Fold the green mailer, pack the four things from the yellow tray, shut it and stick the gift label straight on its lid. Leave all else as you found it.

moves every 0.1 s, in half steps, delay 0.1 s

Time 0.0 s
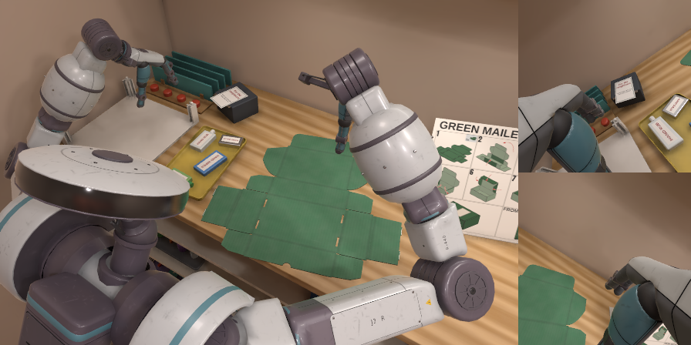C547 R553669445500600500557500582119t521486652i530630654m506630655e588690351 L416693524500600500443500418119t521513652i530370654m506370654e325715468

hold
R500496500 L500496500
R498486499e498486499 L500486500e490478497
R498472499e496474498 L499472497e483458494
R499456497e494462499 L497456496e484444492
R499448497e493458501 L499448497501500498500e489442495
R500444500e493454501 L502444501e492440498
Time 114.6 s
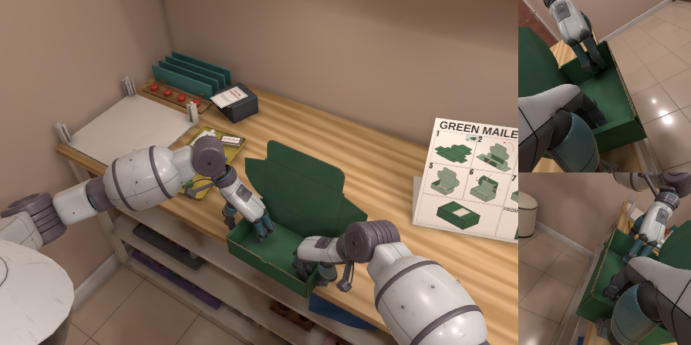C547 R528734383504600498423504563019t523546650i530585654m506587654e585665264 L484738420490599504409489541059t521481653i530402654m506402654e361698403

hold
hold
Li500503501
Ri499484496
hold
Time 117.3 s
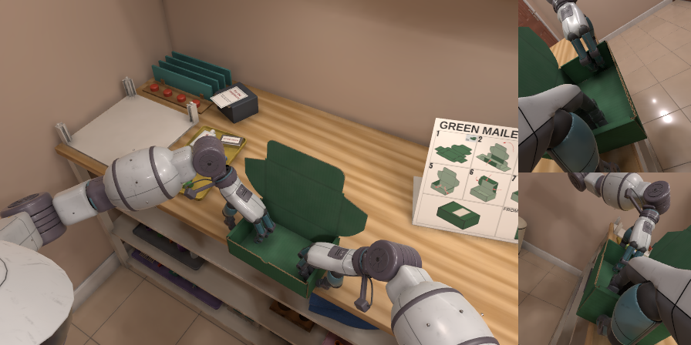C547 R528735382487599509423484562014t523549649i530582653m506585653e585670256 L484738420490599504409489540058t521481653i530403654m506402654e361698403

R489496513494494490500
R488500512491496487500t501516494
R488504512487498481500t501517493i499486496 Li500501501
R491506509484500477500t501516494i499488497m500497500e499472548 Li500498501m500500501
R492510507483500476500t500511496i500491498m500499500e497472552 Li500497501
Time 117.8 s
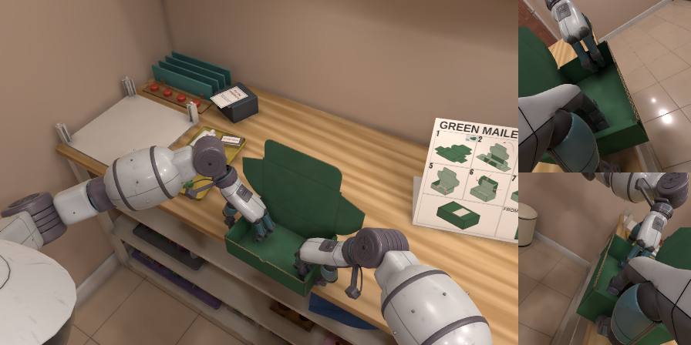C547 R527735383499600501420499560008t523549650i529576653m506578652e585666265 L484739420490599504409489541056t521481653i530408654m506403654e361698403

R494514508482500478500t500508498i500494499m500501501e495478553 Li500496501
R494518508484500479500t499504499i500497500m500503501 Li500495501m499500501
R497516507489500486500t501514495i500493498m500500501 Li500494501
Rt502521491i500489496m500495498 Li500493501
Rt502524491i500488496m500492498 Li501492501
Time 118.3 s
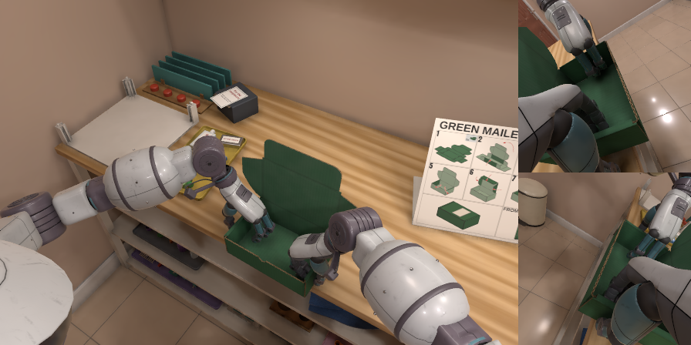C547 R526736384515598489422519559010t522546651i530575653m506579653e584662274 L484738420490599505409489541056t521481653i529407654m506403654e361698403

Rt502523491m500495498 Li501491501
R497506505 Li501490501
Ri500489496 Li501489501
Li501489501
R498506504502500505500t501515495i499492498m500499500 Li501488501
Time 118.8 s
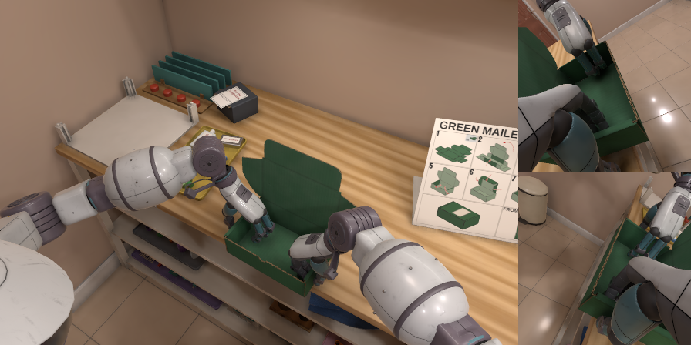C547 R527736384516598489422519559005t522549650i530573653m506576652e584662274 L484738420490599505409488541056t521481653i530407654m506403654e361698403

R500504504506500512500t501511496i499494499m500500501 Li501487501
R501504503510500516500t500509497i500496499m500501501 Li501487501
R502504501513498519500t500508497i500497499 Li501486501
R501504503510498516500t500507498i500498499
R500504504506500510500t500505499 Li501485500
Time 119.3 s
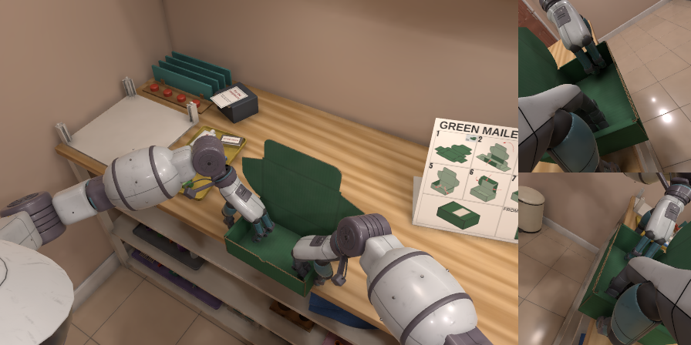C547 R527736383505600496420506560006t522548650i530574654m506577653e584666267 L484738420490599505409489541057t521481653i530406655m506402655e361698403

Rt501507498m500499499 Li501484500
Ri500498500m500499500
Li500486500m500501500
Rt501507498 L500500500t500499500i500496501
Rt500506498 L500458500t500493499i499503500m500502499
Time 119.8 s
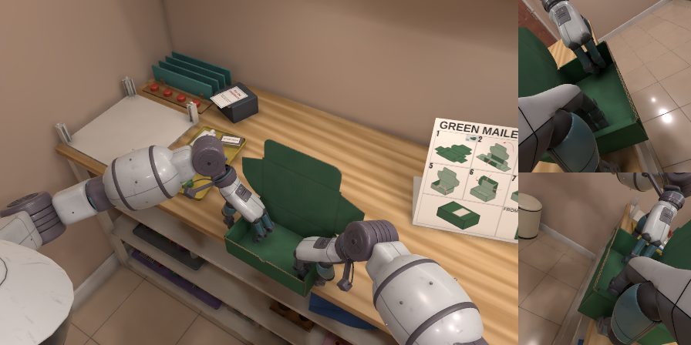C547 R527736384503600497420504560007t522548651i530574654m506576653e584666267 L484738420489599505409488541058t521481653i530402654m505402654e361697403

Ri500499500 L500416500t501486498i500511499m500504499
Ri500497500 L500390500t501478496i500517497m501507498
L502398496t500503501i500499501m500500501
Rt501506499i500497499 L509410495498502499500t499507502i500497501m500501501
L524436492495504496500t499506502i500500501m500503501
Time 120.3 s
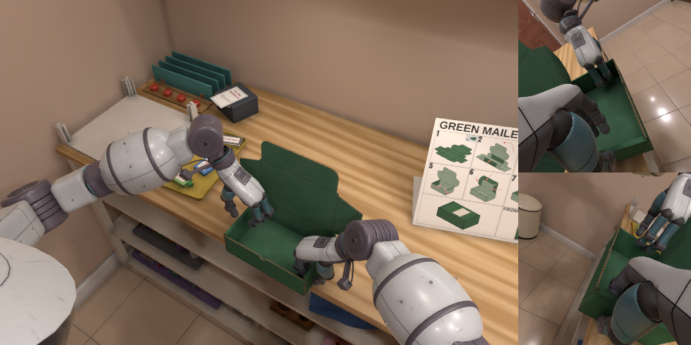C547 R527736384502600497420503560006t522549650i530575655m506577654e584666267 L484717420488599506410486540041t522469652i530410654m506407654e364689408

Ri500496499m500498500 L544470483494506490500
L558496477491508487500t500496500i500504500m500505500
Rt501507498 L562506477492508485500t500496500i500504500m500505500
L565506476493508483500t500496500i500504500m500505500
Ri500495499 L563506475493508483500t500496500i500504500m500505500
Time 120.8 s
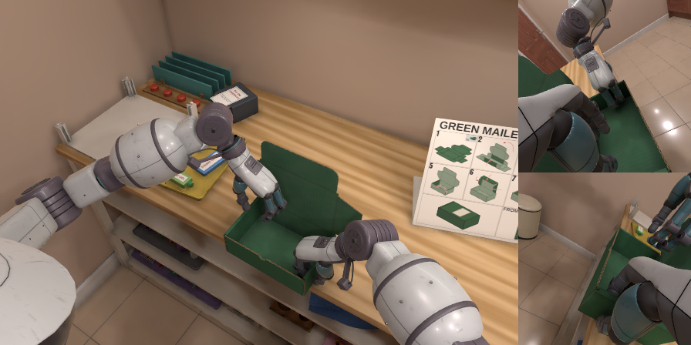C547 R527736384502600497420503560006t522549651i530575655m505576654e584666267 L496711415498600500411498546034t521469653i530414654m506414654e374693407

L563506475492508485500t500497500i500504500m500505500e539520492
L563506475492508485500t500497500i500504500m500505500e540518490
L570510474493506486500t500497500i500504500m500504500e548520488
L580514472496504489500t500499500i500501500m500501500e561520487
L591522468498502495500t500492498i500505499m500502499e575516487
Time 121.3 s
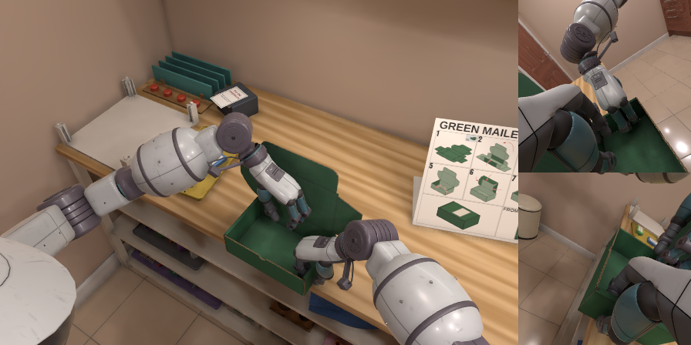C547 R527736384502600497420503560006t522549651i530574655m505576654e584666267 L514713408510599493415512552023t522464653i530421654m506421654e387697405

L597524464t500499500i500501500m500501500e582510486
L578522471t500499500
L541512484t501493498i500505498m500503499
Lt500501500i500499500m499500500
L497500501t500496499i500503499m500501499
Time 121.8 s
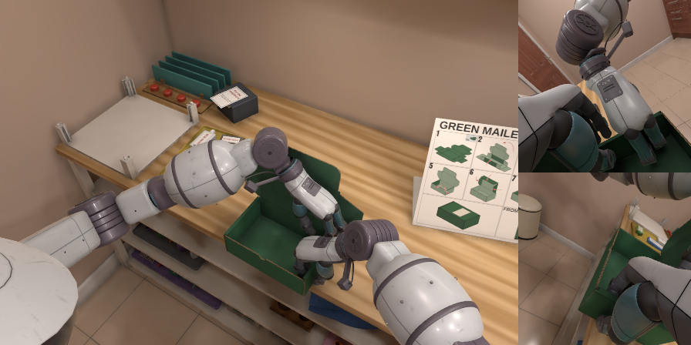C547 R527736384502600498420503560006t522549651i530575655m505576654e584666267 L532717401511599493416513552013t522458652i530425653m506424654e400699402

Lt500492498i500505499m500503499
Lt501490497i500507498
Lt499506502i500495502m500498501
L501502503
Li500494502
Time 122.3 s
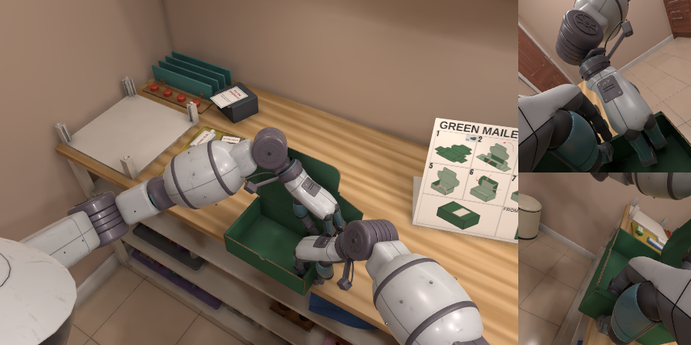C547 R527736384502600498420503560006t522549651i530575655m505576654e584666267 L531717401512599493416514552011t522456652i530425654m506424653e400699402

hold
L500502500
hold
L500504500
L500514500
L502526501
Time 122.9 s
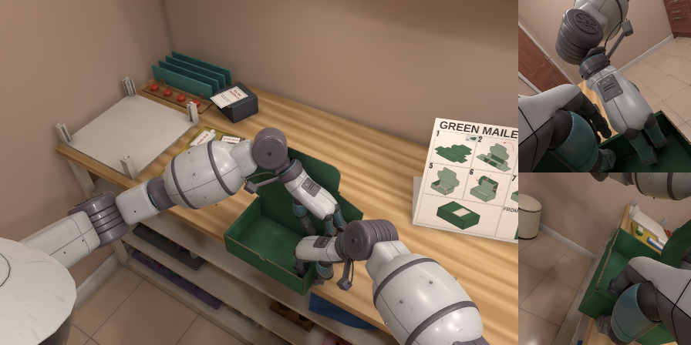C547 R527736384502600498420503560006t522549651i530575655m505576654e584666267 L531719401512599493416514552019t521462653i530422655m506422654e400699402

L502528501
L502524501
L499522502
L499530502
L499538502
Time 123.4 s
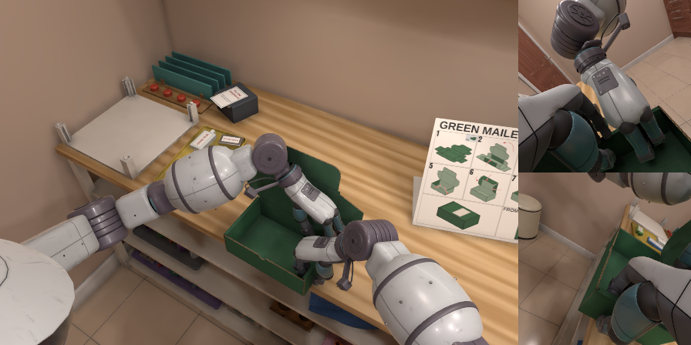C547 R527736384502600498420503560006t522549651i530575655m505577654e584666267 L531721401513599493416515552019t521462653i530423654m506422654e399701401

L499544502i500498501
hold
hold
hold
Rt501504499i500497499m500499500 L499542502i500496502
Rt500501500i500501500m500500501
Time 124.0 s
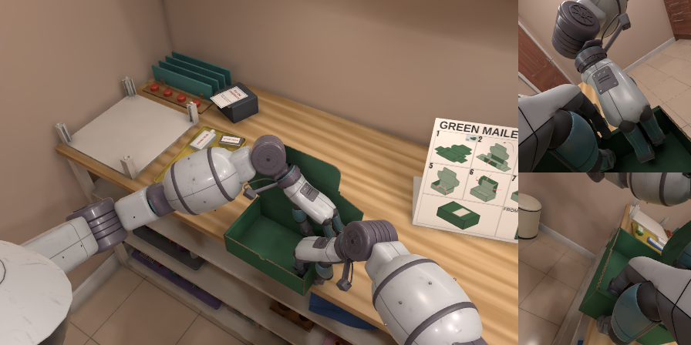C547 R526736384502600498420503560006t521549651i530575655m505577655e584666267 L532722401514599491416517552018t521462653i530424654m506422654e399702400

Rt500499500m500501500
Li501495502
R503502504t500499500i500501500m500501499
Rt501499500i500502500m500502500 Li501495502
Rt501497500i500503500m500503500
Rm500502500
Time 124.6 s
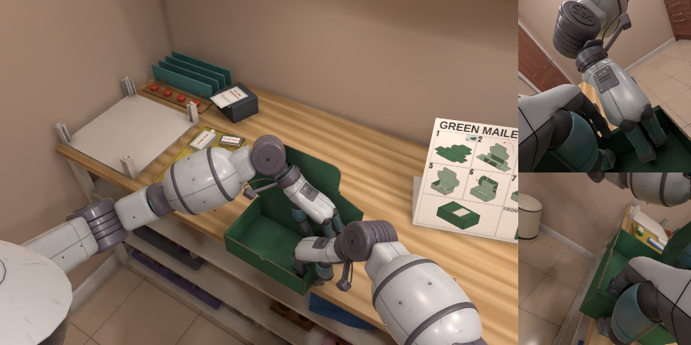C547 R526736384502600498420503560012t521547652i530578655m505580655e584666267 L532722401515599491416517552019t521462653i530422654m506422654e399702400

Rt500496500i500502500m500499500 Li500495502
Rt500495501 Li500495503
R503480504t500493501i500501499m501500500
R500440504501500503500t500494501m500501500e508472497
R506412505506500505500t500494501i500502500m500502500e511464485
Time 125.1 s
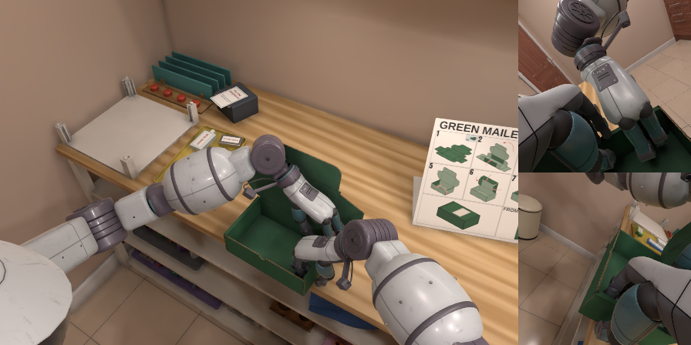C547 R526730384502600498420503560021t521539652i530580654m506580655e585664266 L531722401515598491416517552019t521462653i530423655m506422654e399702400

R516414499508498511500i500501500e511470472
R527446495507498512500 L502544501
R531488495507500512500 Li501494501
R528522498505500509500
R517532501502500505500
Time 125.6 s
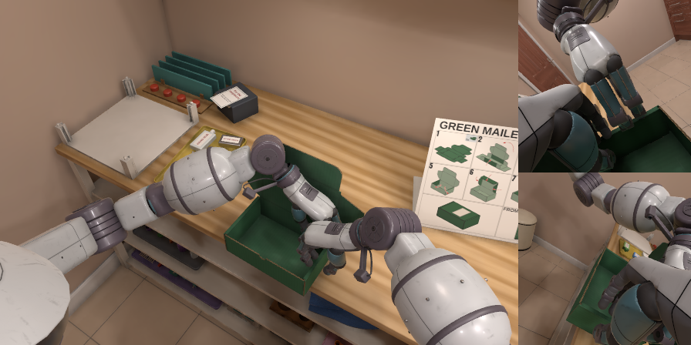C547 R530719382494600505420492559026t521535653i530581654m506581655e587662259 L532722401515598491416517552019t521462653i530422655m506422654e399702400

R507532503
R504538502
R505540503m500503502
Rm500505504 Li500499501
R506534501m500507505 Li500503500
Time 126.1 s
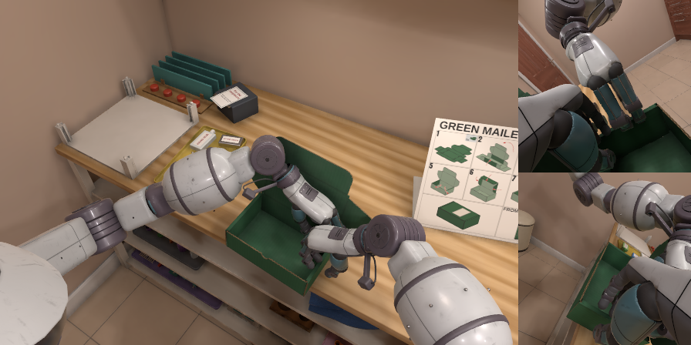C547 R531721383493599507420490559021t521535653i530581654m506572648e586664258 L532722401515598491416518551024t521462653i530413656m506422654e399702400

Rm499511507 Li500507499
Rm499515509 Li500511499
Rm499518510 Li500514498
Rm499520511 Li500516497
R501524503m499522512 L497536505i500518496
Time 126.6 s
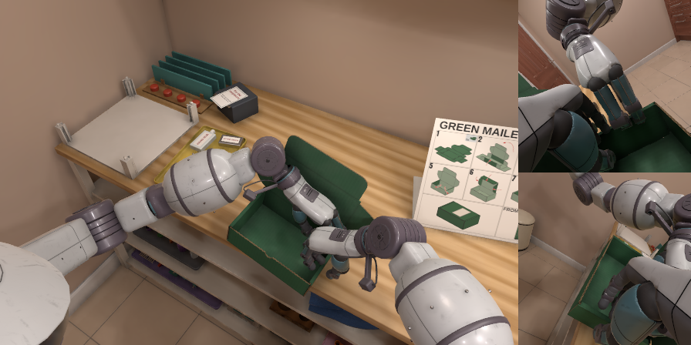C547 R531721383493600507420490559020t521535653i530581654m506570647e586664258 L532722400516598490416519551024t521462653i530412657m506422654e399703400

R500518504m499524512 L497530507i500519496
R500516504m499525511 L497524507i500519496
R502516505m498525510 L498516508i500511497
R503514504m498522509 L503494504i500496501m500495503
R501510503m498519508 L503488504i500492502m500494503
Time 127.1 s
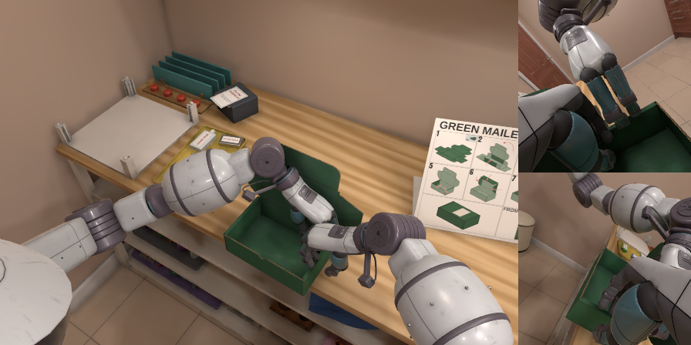C547 R531720383493600507420490559033t521535653i530581654m505595660e586663258 L531723402513599493416515552015t521462653i530429653m506424654e398702400

R499500502m500495499 L499482502i500493502m500496502
R497494501m501485496 L495474502
R500478500m501485495e504484500 L480462504t500501500i500498500m500500499
R504454497m501491496e507472499 L461446508501502503500
R506450496 L434450517505502509500t500503500i500497500m500499499
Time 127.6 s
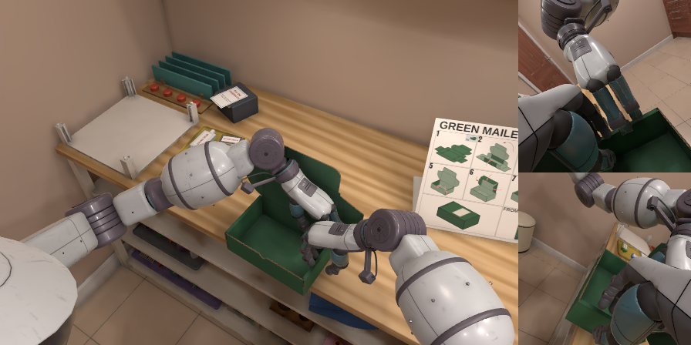C547 R531715383493600506420491559027t521535653i530581654m506583656e587660259 L527715403511599493416513552020t521462653i530422654m506421654e396699403

R502472496 L413472529507502512500
L399496540508502515500t500503500i500497500m500497500e428472521
L397504544507504517500t500503500i500497500e427472518
R501502503 L398510547507504514500m500498500e427474514
L401520550506504512500
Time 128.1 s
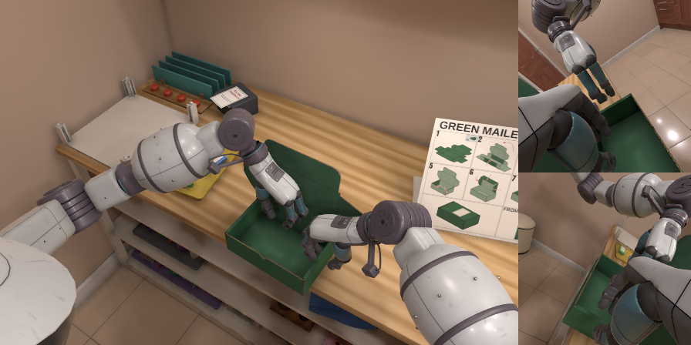C547 R531712383493600505420491559026t521535653i530581654m506582655e587659259 L503712412500600501416500555029t521466653i530417654m506418654e379692408

L402526553
L403532554
L424530543
L460516523
hold
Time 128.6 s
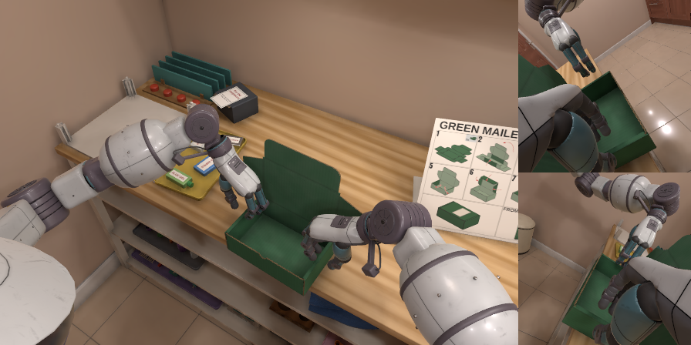C547 R531711383493600505420491559026t521535653i530581654m506582655e587659259 L482718424498600502417497556029t521467653i530417654m506417654e362691407

L503502499
hold
hold
hold
R497502501
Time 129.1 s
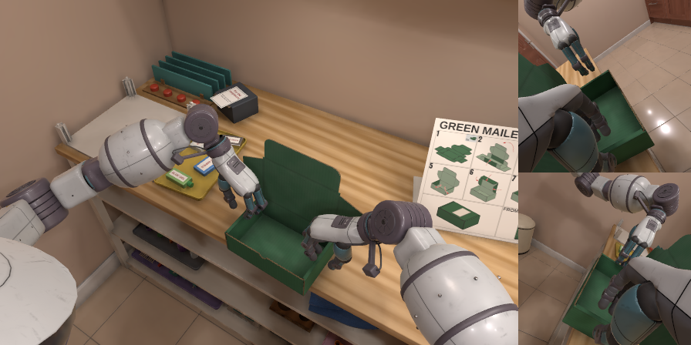C547 R531712383493600505420491559026t521535653i530581654m506582655e587659259 L482718424497600502417497556029t521467653i530417654m506417654e362691407

L500500500
R499502502
hold
hold
R503524504500502500500 L476500504492502489500t501498500i500501500m500501500
R507548508500504500500 L456502508485504480500t501497500
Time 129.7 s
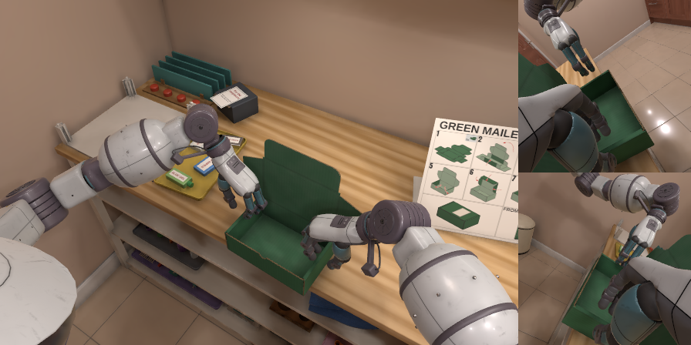C547 R531712383493600505420491559026t521535653i530581654m506582655e587659259 L482718423498600502417497556029t521467653i530417654m506417654e361691406

R504552506500504500500 L460516510488502483500t501492498i500504499m500502499
R498534504 L482528505t500499500i500501500m500499500
R500524500 L498532499t500502500m500500501
R504528497 L503530499500500500500m500500501
R504536497 L503532499
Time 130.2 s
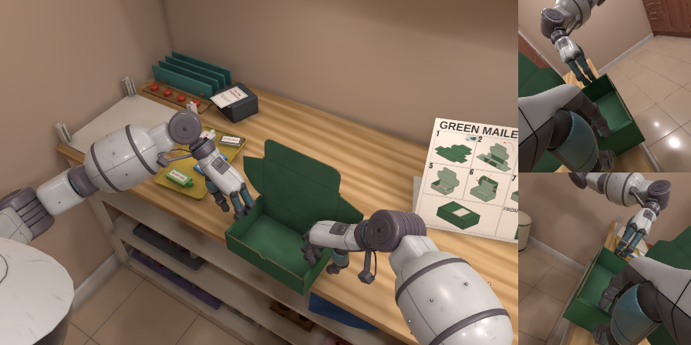C547 R531720385493599507421490561026t521535653i530581654m506581653e586663259 L476721424508600495418509557024t521464653i530421654m506418654e354695403

R503542499 L502540501
R504542500 L501542503i500497502
Li501496502
Rm500501504 Li501495503
Rm500501505 Li501494503m500498501
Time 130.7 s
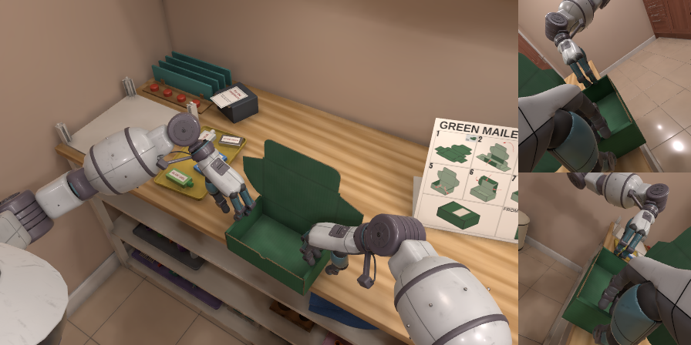C547 R531721385492599509421488561025t521535653i530581654m506580651e586664259 L477722424510599493418512556024t521465653i529422653m506420654e354696402

hold
Rm499502506 Li501493503
R508534497m499503506 L501536503
R508512497m499504507e502488505 L505510503i501493502
R510486498m500505508e505478504 L513484502508502511500t500502501i501490502m500498500
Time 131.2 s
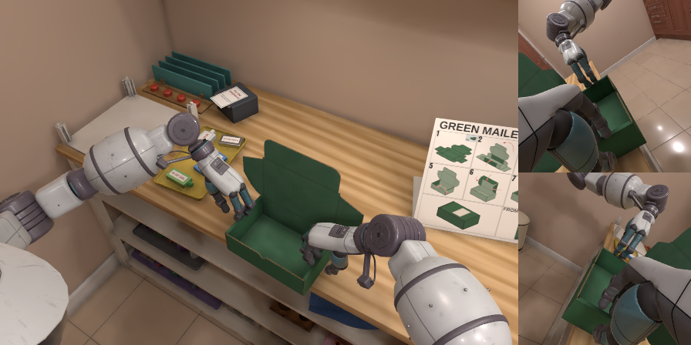C547 R531720385492599509421488561025t521535653i530581654m505579652e586663259 L476721424510599493418512556025t521465653i530421655m506418655e354695402

R506464501m500505506e505474507 L535484501514502518500
R504448502m500505503e505474507 L550494502516504521500t500500501i500499500m500501500
R499456497m500499497 L538524498t500499500i499505499
Rm500497496 L515546501505502507500t500498500i499507499e516504499
L500560500i500505499m500502500
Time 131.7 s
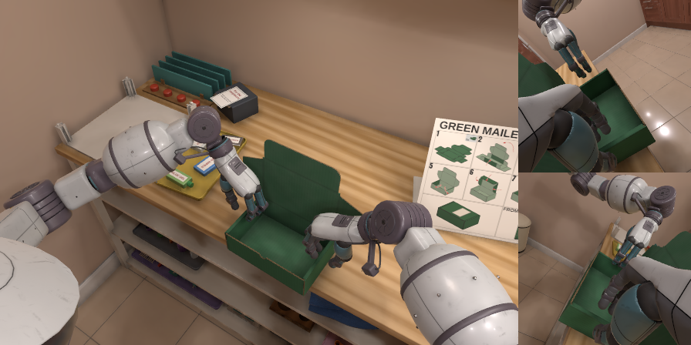C547 R532711384493600506421491561026t521535653i530581654m505582656e587659259 L484724425497600501419497559028t521466654i530417655m506418655e365693406

L497558501i500503499
L500540500
L500516500
hold
Lt500497499i500501500m500502499
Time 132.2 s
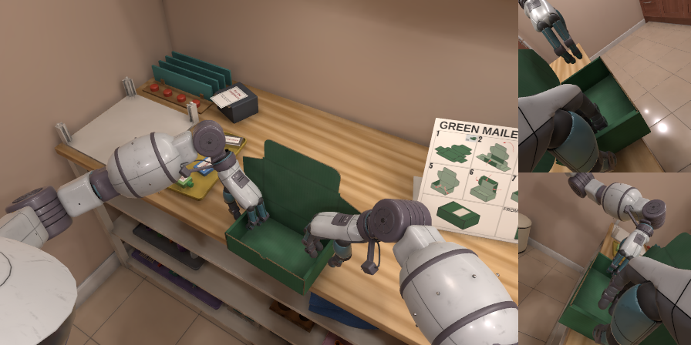C547 R532711384493600506421491561026t521535653i530581654m505581655e587658259 L484732425497600502419496559025t521465654i530420654m506420655e364695405

Lt500494499i500505500m500506499
Lm500505500
Lt500496500i500505500m500504500
Lt500497500i500505500m500499500
Lt500497500i500505500m500498500
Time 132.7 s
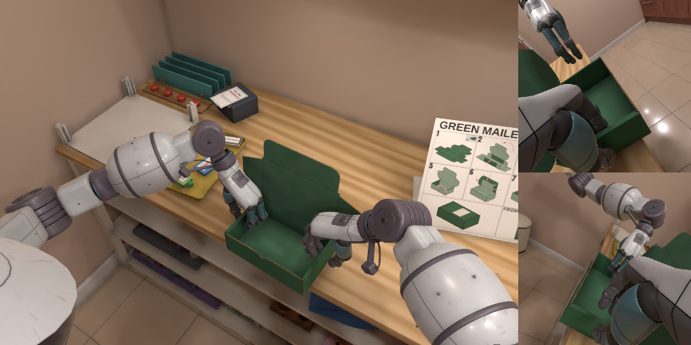C547 R532711384493600506421491561026t521535653i530581654m505581655e587658259 L484732425497600502419496559013t522459653i530425655m506425654e364695405

Lt500497500i500503500
L500502500t500497500i500499500
Lt500501500i500502500
Lt500494498i500507498m500503499
Lt501486495i500512496m500506498
Lt502480493i499514494m500507497
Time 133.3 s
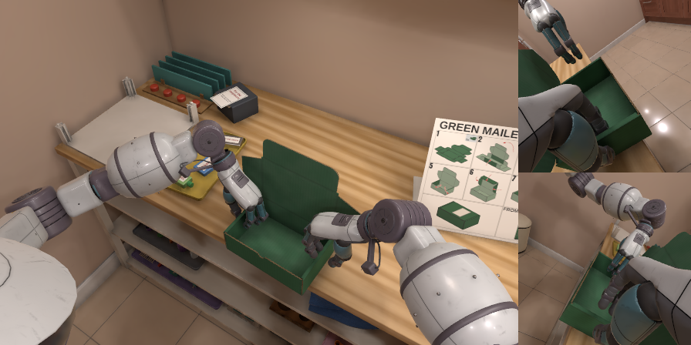C547 R532712384493600506421491561026t521535653i530581654m505581655e587659259 L484732425497600502419496559008t522456653i530430655m506425654e364696405

Li499513495
Lm500503499
Li500514495
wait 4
R502500501 L501500498
hold
hold
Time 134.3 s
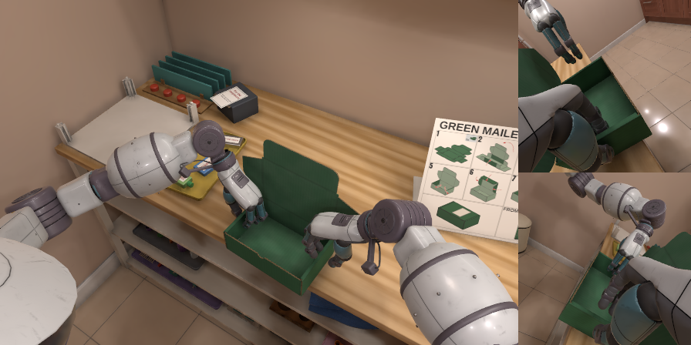C547 R532712384493600506421491561026t521535653i530581654m505581655e587659259 L484732425497600502419496559005t521454652i530430655m506428653e364696404

hold
R519492507501504507500t500497500i500503500m500503499 L505500513500498500500
R537484515502508514500t500498500i500502500m500502499 L511500528
R550482521502510519500t500495500i500505500m500504500 L518500546500496500500
R549484523504510520500t500498500i500501500m500501500 L523500558500494500500
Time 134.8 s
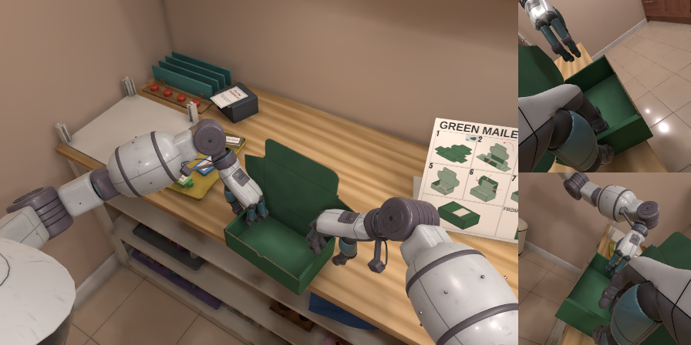C547 R536709386487599507424486564030t521533653i530583654m505583654e587660258 L485732428497600502418497558005t521454652i530431654m506428653e367695405

R549484523505510518500t500496500i500504500m500504500 L524500565500494500500
R547482522505510518500t500499500i500501500m500502500 L523500564502494501500
R545482522502508519500t500496500i500504500m500505500 L520500552503494499500
R547482522503508517500t500499500i500501500m501501500e497506505 L515500538
R547482522505510518500t500496500i500504500m501504500e498504504 L508500521
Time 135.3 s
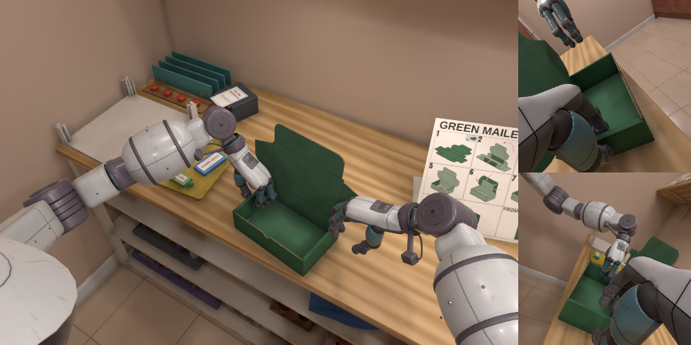C547 R549704393470595512434471569040t521528653i530588654m506589654e586663259 L491732444497600501416497553005t520454652i530431654m506427653e376693408

R545480522505510518500t500498500i500501500m500501500 L503500508
R543472527503512521500t500495500i500504500m500504500 Lt505482494i499512495m500505498
R539458534504512524500t501498500i500501500m500501500 L500498500500498500500
R535440543507514528500t501496500i500504500m500504500 L500500500
R532430549507516532500t500499500i500501500m500501500
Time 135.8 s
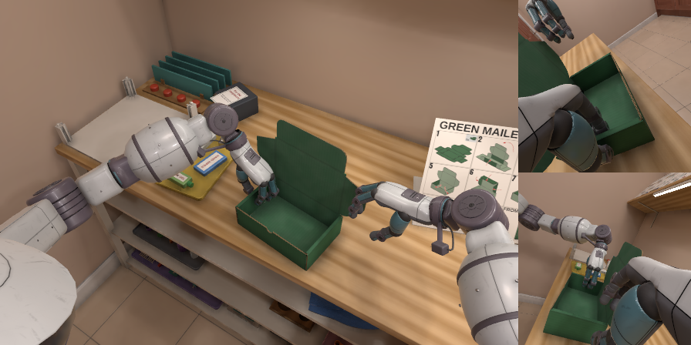C547 R559694401453586519449456574048t521524653i530592655m506592654e585666263 L492732445497600502415497553005t521454652i530431654m505427653e377692408

R529424551506518534500t500496500i500504500m500504500e495502529
R529422551506518534500t500499500i500501500m500501500e495500529
R529420551507520532500t500496500i500504500m500504500e493502528
R529420551508518535500t500499500i500501500m500501500e487514532
R529422551508518535500t500496500i500504500m500504500e483528536
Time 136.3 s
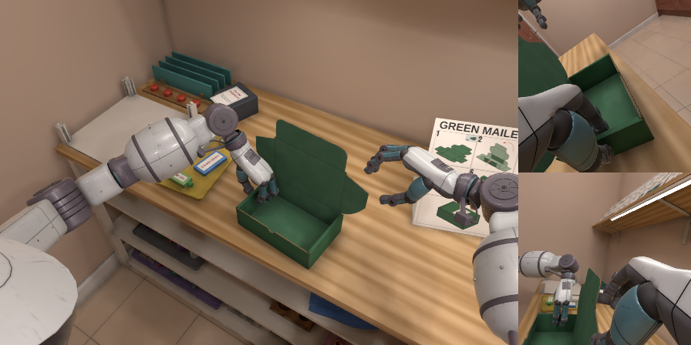C547 R565675413436570531473442577055t521520653i530596655m506596655e583667271 L492732445497600502415497553005t521454652i530431654m505427653e377692408

R525430550507518532500t500493500i500507500m500506500e480536537
R516456532504512520500t500491500i500509500m500508500
R506480512
hold
hold
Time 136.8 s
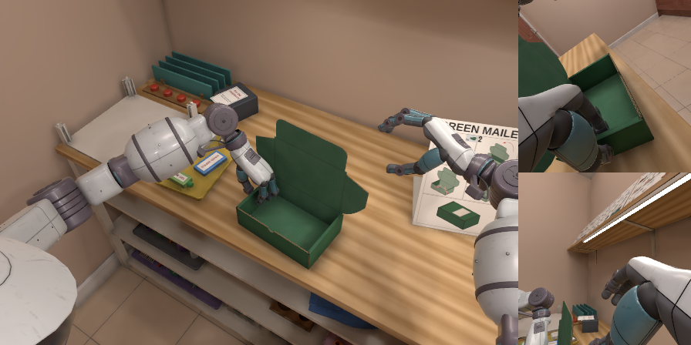C547 R569662421427556539491436576073t521511653i530605655m506605655e581671276 L492732445497600502415497553005t521454652i530431654m505427653e377692408

Lt504487496i500509497m501504498
Lt501496499i500503499m500501500
Lt500501500i500499500m500499500
hold
Li500499500m500499500
Lt500501500m500499500
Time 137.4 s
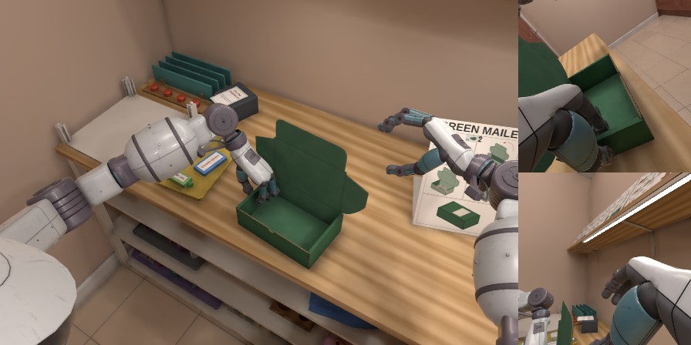C547 R569662421427556540492436576074t521511653i530605655m506605655e581671276 L492732445497600502415497553009t520457653i530429655m506426653e377692408

Lt500503500i500497500m500497500
Lt501507500i500491499m500493500
Li500491500m500494501
Li500494500
L500492500m500500501
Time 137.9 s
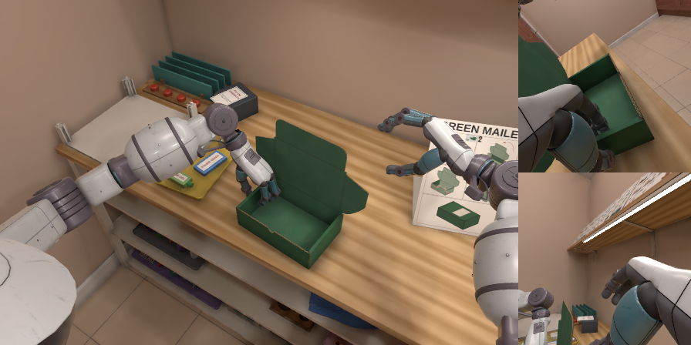C547 R569662421427556540492436576074t521511653i530605655m506605655e581671276 L492732445497600502415497553024t521463653i530420654m506419654e377692408

L500458500
L500418500t500501501e499464520
L497400501
L490410502499498502500t500503501i500498501m500498500
L480440504499494502500t500503500i500497500m500497500
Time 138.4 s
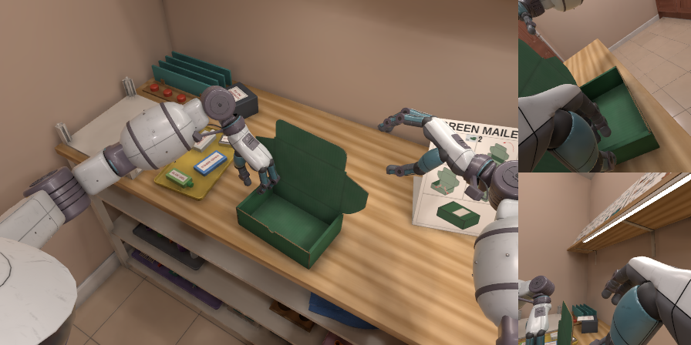C547 R569662421427556540492436576074t521511653i530605655m506605655e581671276 L491714445497600502415497552026t521465653i530419655m506419655e376685411

L471464510500488504500t500501500i500499500m500499500
L465482512500486504500t500503500i500497500m500497500
L466482510501486503500t500501500i500499500m500499500
L464484510501486503500t500504500i500496500m500496500
R500500500 L464482510500488504500t500501500i500499500m500499500
